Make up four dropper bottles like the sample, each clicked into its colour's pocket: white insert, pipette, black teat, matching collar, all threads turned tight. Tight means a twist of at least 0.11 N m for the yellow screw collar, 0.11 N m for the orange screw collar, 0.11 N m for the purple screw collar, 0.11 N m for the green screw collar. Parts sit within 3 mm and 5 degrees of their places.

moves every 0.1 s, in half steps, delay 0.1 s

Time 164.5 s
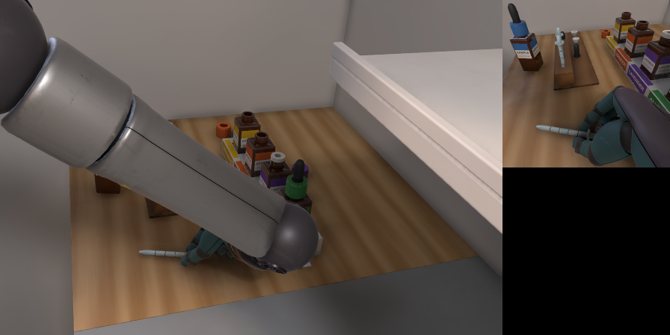C533 R486635394440579512518499598002t517534625i516557626m506544574r490540566l478539559e451539339

Rt498506500i501495500
Rt498504499i500497499
Rt498508497i501493497m500500498r500500498l501500499
Rt498509496i501493496m500500497r500500497l501500497
Rt499509497i501495498m500500497
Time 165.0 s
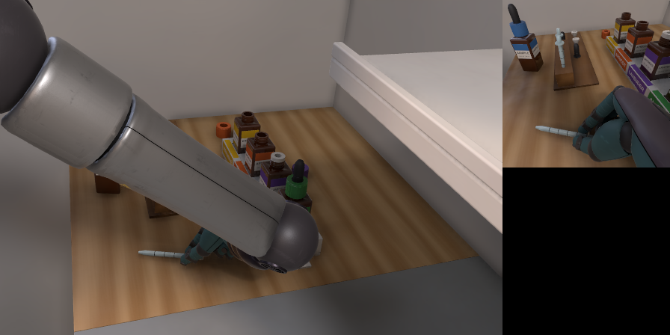C533 R486635394440579512518499598000t517535625i516553626m506544574r490540565l478539559e451539339

Rm500500497r500500497
Ri501495498m500500497r500500497l501501498
hold
Rm500500497r500500497l500501498
hold
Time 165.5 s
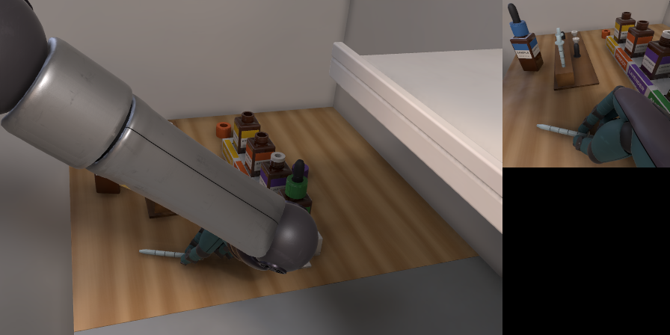C533 R486635394440579512518499598000t517536625i516554626m506544569r490540561l479540555e451539339

Ri501494498m500500497r500501498l500501498
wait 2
R498490502m500501498r500501499
R498474502
R498452502498502498500t499507498i501495498
R495432503497502493500t500504499i500496499m500500501r500501500
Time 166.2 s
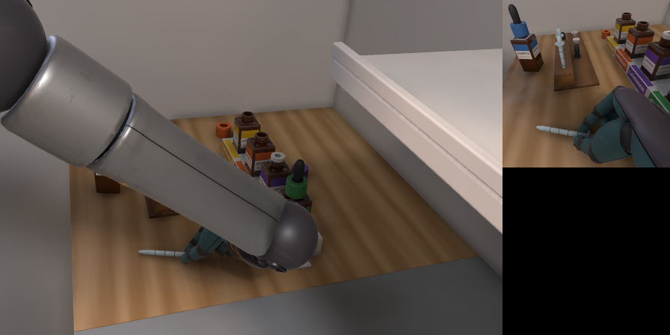C533 R486634394440579512518499598000t516536625i516554626m506545564r490542558l479541553e451538339

R491426509491504482500m500499502r500500501l500500501
R487426516486508471500m500499503r500500502
R482432522482510463500l500499502
R480438523480512458500
R480440525479512456500
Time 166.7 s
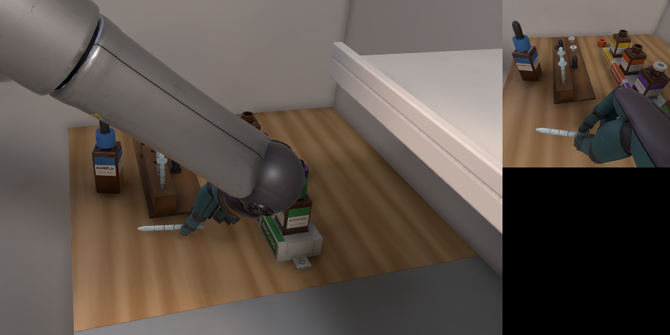C533 R485621396451587508522503598000t516536625i516555626m506544567r490542560l478541554e445521337

R479440529481512454500
R479436531481514454500
R479432533481514454500
R478424535481514456500
R478418539481512456500t502505498m500500501
